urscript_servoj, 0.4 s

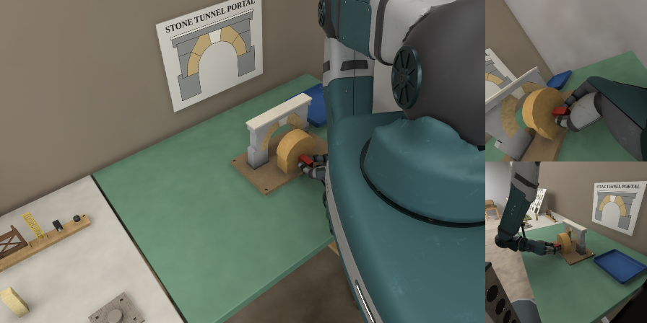R joints 93 98 118 -110 80, 79 -379 40, 56 -76 -33, -81 -58 -3, 5, tips 15 31 124, 16 59 125, 6 44 70. Torso joints 869. Base. Camera 255 247 655, -3 -73 -69, -99 9 -5
servoj([1.6146, 1.7098, 2.0648, -1.9126, 1.3896])
rq_move(241)
set_thumb([0.015, 0.031, 0.124])
set_index([0.016, 0.059, 0.125])
set_middle([0.006, 0.044, 0.070])
set_torso([0.869])
set_base([0.000, 0.000, 0.0000])

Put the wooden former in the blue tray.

servoj([1.6200, 1.7082, 2.0706, -1.9169, 1.3895])
rq_move(255)
set_thumb([0.019, 0.059, 0.113])
set_index([0.021, 0.034, 0.114])
set_middle([0.006, 0.044, 0.068])
set_base([0.000, 0.000, 0.0001])
